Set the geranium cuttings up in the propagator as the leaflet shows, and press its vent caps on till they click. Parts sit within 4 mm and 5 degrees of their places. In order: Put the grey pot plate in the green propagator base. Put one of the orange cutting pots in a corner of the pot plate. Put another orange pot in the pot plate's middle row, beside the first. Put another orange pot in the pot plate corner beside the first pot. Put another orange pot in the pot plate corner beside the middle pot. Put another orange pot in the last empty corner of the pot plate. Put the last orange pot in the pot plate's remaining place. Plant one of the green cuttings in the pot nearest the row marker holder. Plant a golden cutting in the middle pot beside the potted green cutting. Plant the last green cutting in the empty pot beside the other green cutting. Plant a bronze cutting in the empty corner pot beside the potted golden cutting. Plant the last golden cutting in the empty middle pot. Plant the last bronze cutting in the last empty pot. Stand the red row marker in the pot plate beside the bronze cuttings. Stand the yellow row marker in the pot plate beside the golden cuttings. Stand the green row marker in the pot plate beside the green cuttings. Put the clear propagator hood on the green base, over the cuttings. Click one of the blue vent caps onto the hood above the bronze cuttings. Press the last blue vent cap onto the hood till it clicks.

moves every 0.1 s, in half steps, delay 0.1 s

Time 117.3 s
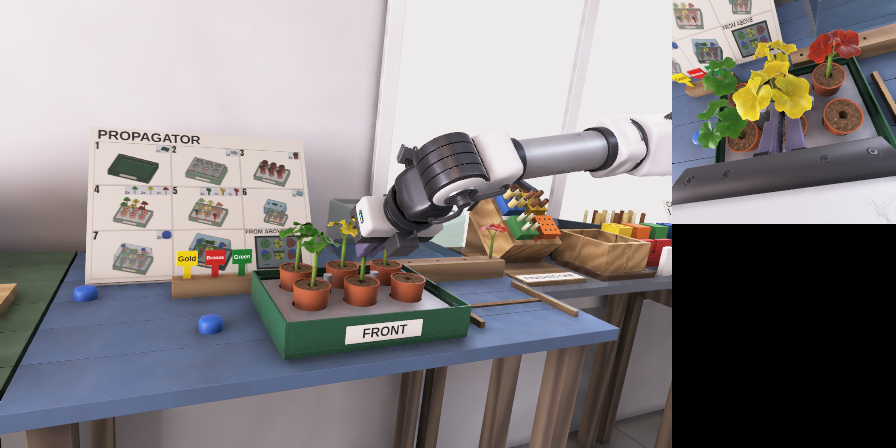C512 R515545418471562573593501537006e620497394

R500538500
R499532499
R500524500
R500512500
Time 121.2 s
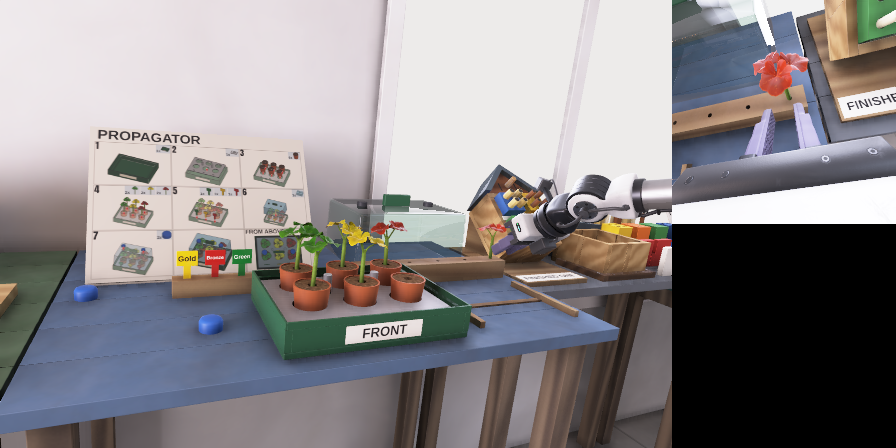C512 R596557485471561573593500537026e665502370

hold
hold
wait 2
R497504508
R492508518
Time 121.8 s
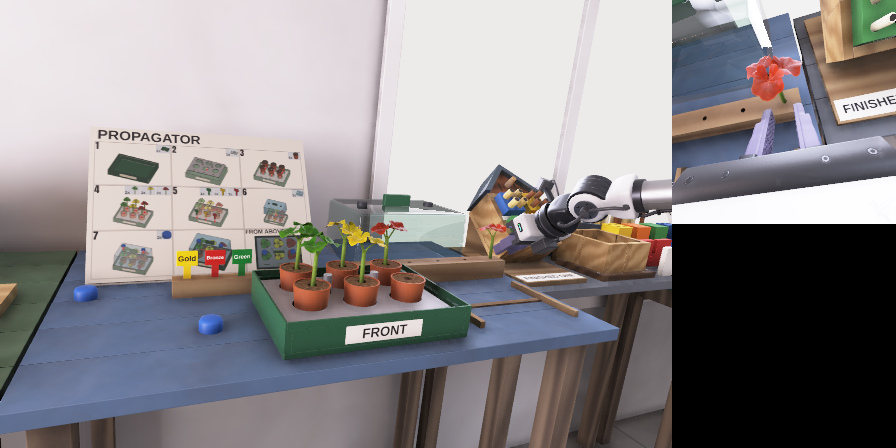C512 R596557486471561573593500537026e664502371

R487514528
R485516532
R486514529
R492510524500500500481
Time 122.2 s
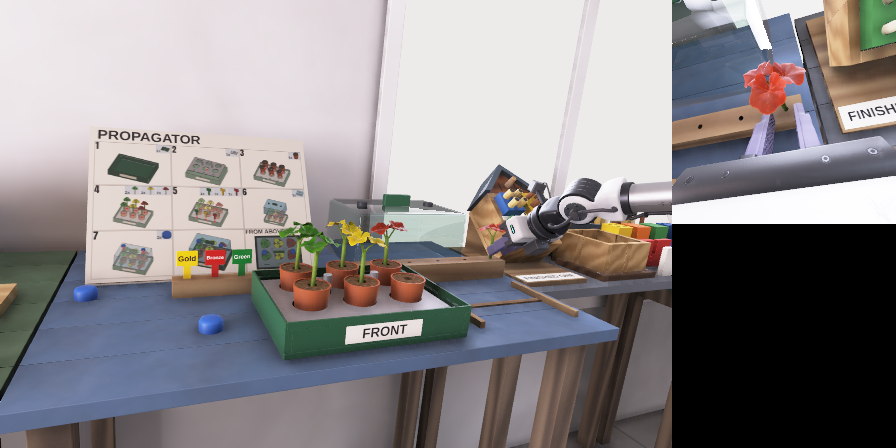C512 R594559492471561573593500537026e660505376

R496506514
hold
R499502501
hold
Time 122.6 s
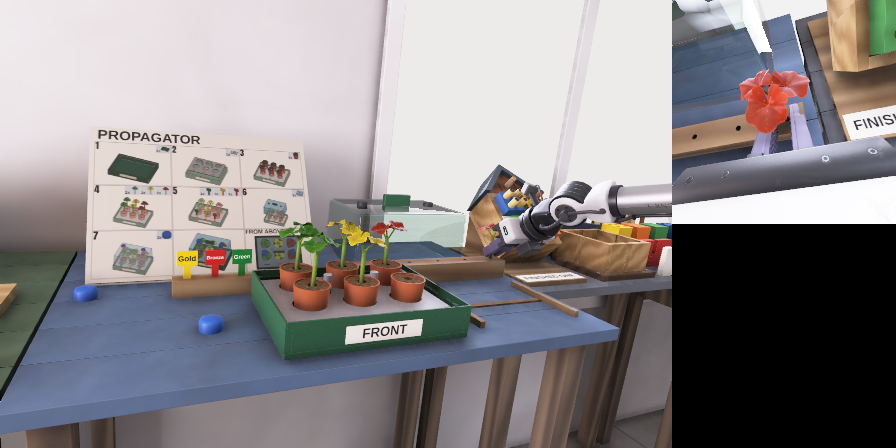C512 R593560494471561573593500537009e658506377

hold
hold
R500500500500500500497
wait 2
R500484500
R500466500
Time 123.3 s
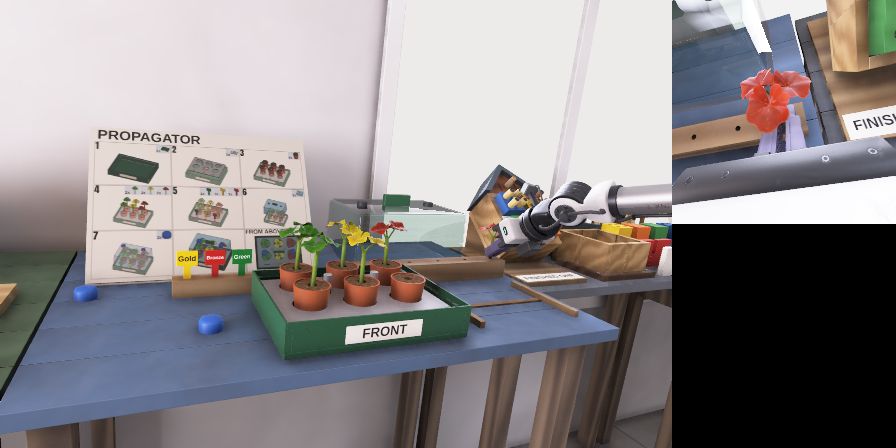C512 R593560494471561573593500537006e658506377

R499444501500500500507
R496432498
R483422481
R467422460
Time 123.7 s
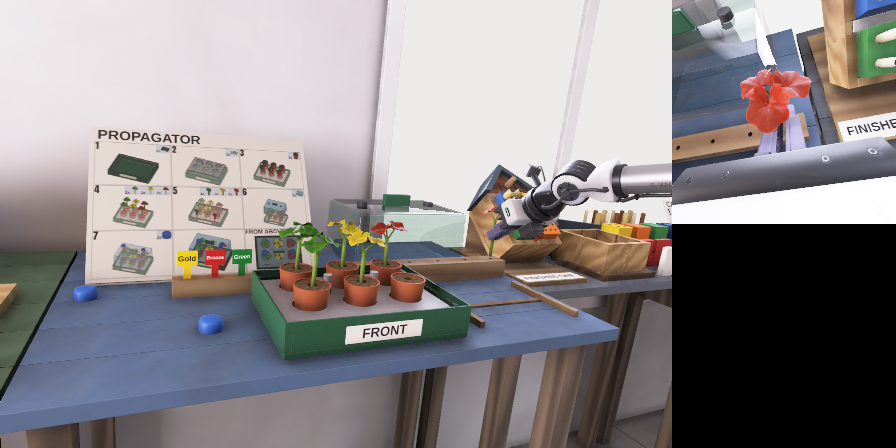C512 R592549494471562573593500537006e658500376

R446442436e505454479
R432470421
R424490412
R422494409e507498493
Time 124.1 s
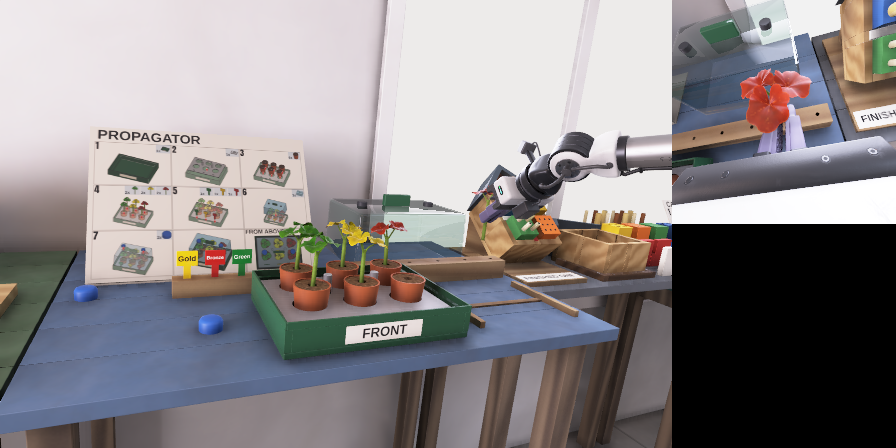C512 R581539481471561573593500537006e659491372

R423496408e505518503
R425496409e498514507
R423496410
R423494410
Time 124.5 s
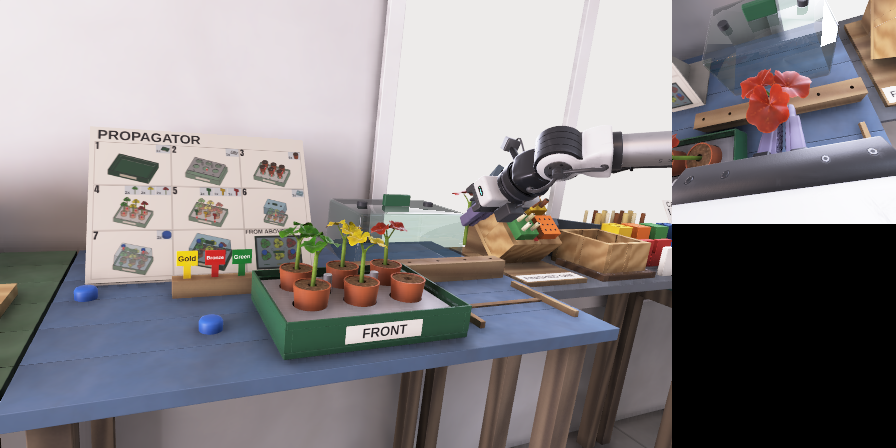C512 R563538460471561573593500537006e659491373

R423496410
R422496409
R422496409e460506533
R423496410e454522541
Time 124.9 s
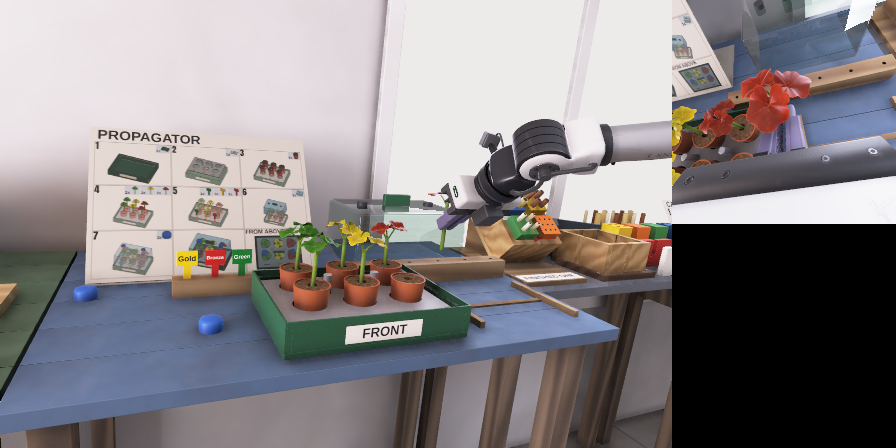C512 R550538444471561573593500537006e654489375

R426500413e446518542
R431504419
R454516445
R476528473
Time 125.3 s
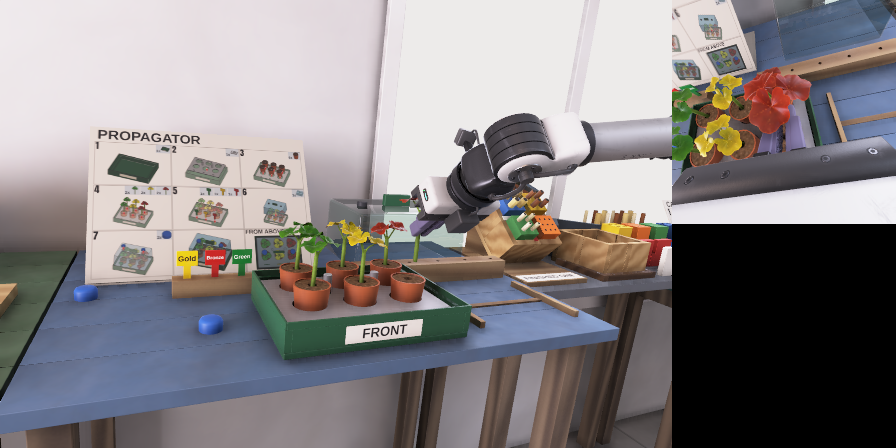C512 R534538426471561573593500537006e641491384

R495526494
hold
hold
hold
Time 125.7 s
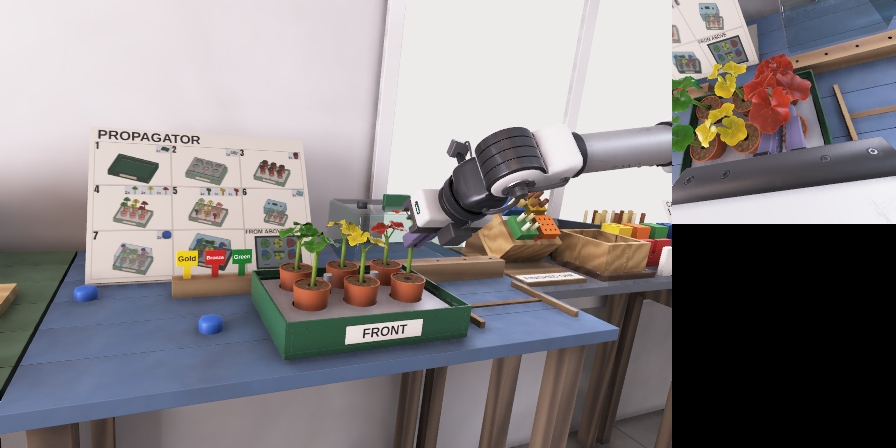C512 R534542426471561573593500537006e640492385

R500506500
R501512499
R501522499
R500528500
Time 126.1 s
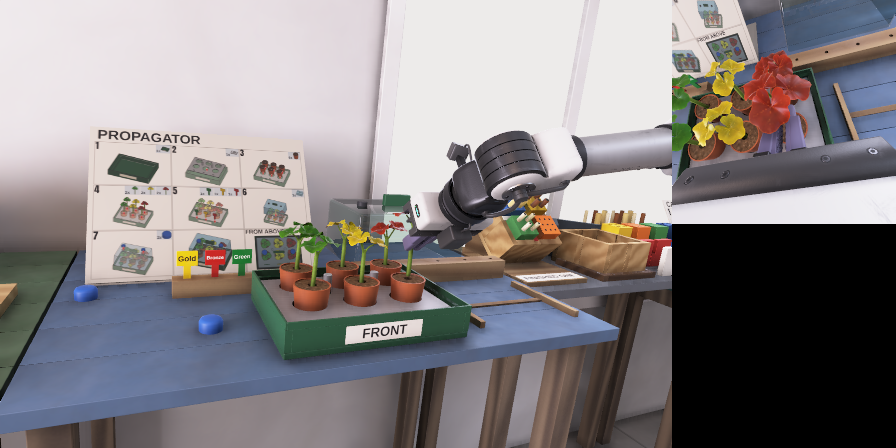C512 R534543425471562573593500537006e640493386

R500536500
R500538500
R501532499
R500524500
